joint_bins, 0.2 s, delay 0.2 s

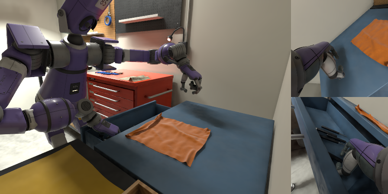R joints 80 41 -96 130 17 -60 65, 331 9 736, -9 11 -99, 78 63 0, 15, tips 17 26 106, 17 68 108, 7 43 74, -10 40 66. L joints 110 70 -72 106 71 -65 30, 559 306 963, 0 0 -100, -99 14 0, 15, tips 17 -25 106, 17 -68 108, 7 -44 75, -10 -40 66. Torso joints 373. Base. Camera 865 -380 1156, -62 73 -28, 76 65 1

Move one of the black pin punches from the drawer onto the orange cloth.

128 128 128 128 128 128 128 32 128 131 128 128 125 128 128 128 128 128 128 128 128 128 128 128 128 128 128 42 128 128 128 128 128 128 128 128 128 128 128 128 128 128 128 128
